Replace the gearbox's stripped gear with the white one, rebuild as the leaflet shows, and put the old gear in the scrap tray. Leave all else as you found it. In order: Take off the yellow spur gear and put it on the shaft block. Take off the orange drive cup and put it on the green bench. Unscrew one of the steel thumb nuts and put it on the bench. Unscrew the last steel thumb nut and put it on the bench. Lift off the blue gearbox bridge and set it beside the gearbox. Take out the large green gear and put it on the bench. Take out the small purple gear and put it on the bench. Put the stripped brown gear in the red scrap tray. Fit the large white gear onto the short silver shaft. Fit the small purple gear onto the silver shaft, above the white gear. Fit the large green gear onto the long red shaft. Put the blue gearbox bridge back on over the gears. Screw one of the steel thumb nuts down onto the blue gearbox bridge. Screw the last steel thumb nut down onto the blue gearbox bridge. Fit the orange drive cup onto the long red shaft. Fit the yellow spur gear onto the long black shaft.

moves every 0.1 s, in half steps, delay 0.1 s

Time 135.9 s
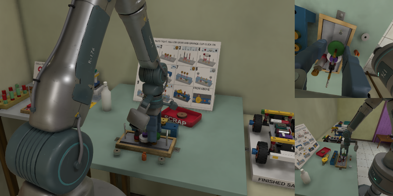C524 R505634458499600498470498405048e478492409

R497470497
R498446494
R497424497
R501422510500500500504
R505438533497500500500
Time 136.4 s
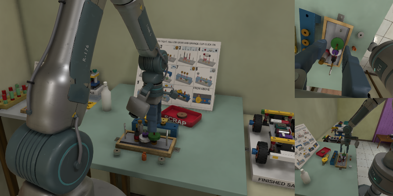C524 R505619458500600498470498405048e473487400

R511462559494500502500
R516482586493500504500
R519502592493500504500
R515520582494500502500
R510538555497500500500
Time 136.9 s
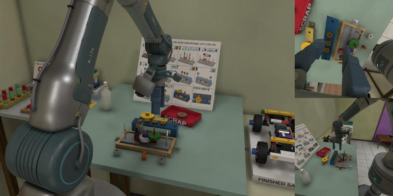C524 R509616479497600491471491405052e478496415

R504556526
R500558506
R499548498
R499532498
R497520497
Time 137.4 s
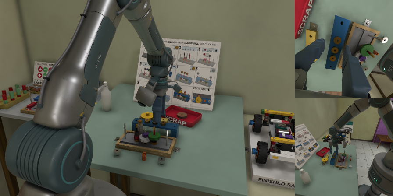C524 R510630483497600491470490405052e481503423

R497508497
hold
R499498498
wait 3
R499506498
R499514498500502500500
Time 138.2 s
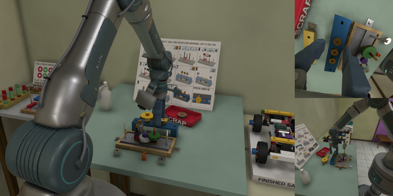C524 R510631483497600491470491405052e481504424

R500516500
R500512500
R499508498
R499504498
R499502498
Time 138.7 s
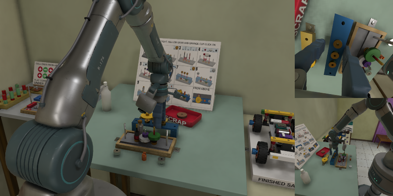C524 R510635483497600491470490405052e482506426

hold
R499498498500500500487
hold
hold
hold
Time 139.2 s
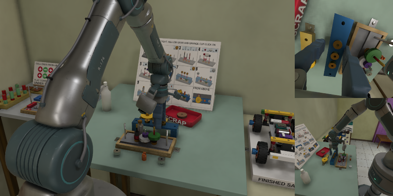C524 R511636484497600491470490405047e483506426

hold
hold
R496496498500500500490
hold
hold
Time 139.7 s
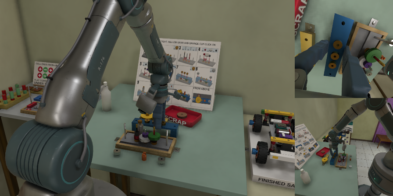C524 R510636484497600491470490405041e482506426

hold
hold
R500478497
R499456498
R497426497
R497402497
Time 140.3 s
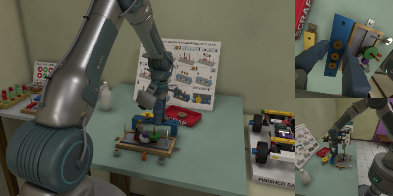C524 R510628484497600491470490405041e481502422

R497394497
R496404493
R490426479
R482446458
R471468430
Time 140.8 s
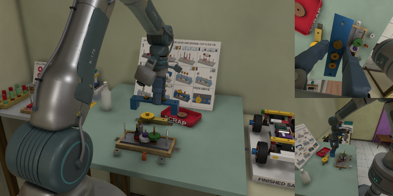C524 R509606479497600491470490405041e475492411

R464486409
R464506409
R469518424
R481528453
R492528478
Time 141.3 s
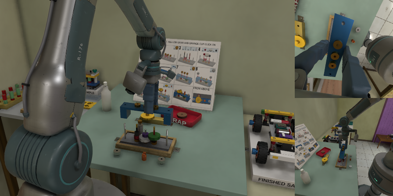C524 R501609459497600491470491405041e470485398

R496520493
R497510497
R497502497
hold
hold
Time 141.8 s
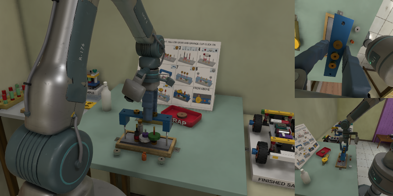C524 R501612459497600491470490405041e471486400

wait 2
R497498497
hold
R497502497
R499504498
R499506498
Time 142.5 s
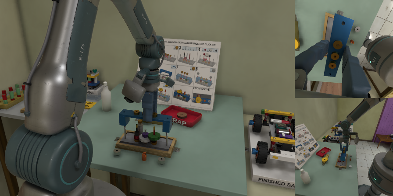C524 R501614459497600491470490405041e471486400

R499506498
R497506497502498499500
R497506497
R496506498
R497508500
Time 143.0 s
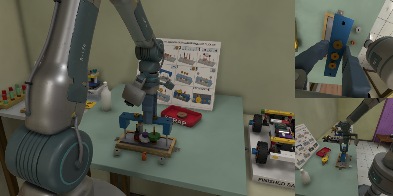C524 R501616459498600491470491405041e472487402

R499508498
R497506497
R497504497
R497506497
R499506498
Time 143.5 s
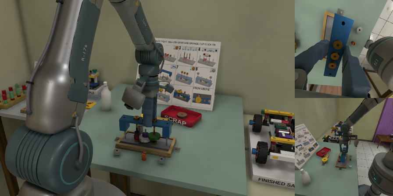C524 R501619459498600491470491405041e472488403

R499506498
R499506498
R497508497
R497508497
R497506497
